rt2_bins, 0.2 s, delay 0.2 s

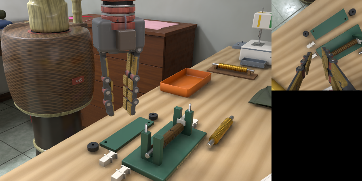R 695 -257 141, 0 0 -100, 42 91 0, 30. Camera 1055 -620 383, -61 70 -38, 75 66 1

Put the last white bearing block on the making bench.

0 136 160 128 129 129 204 197
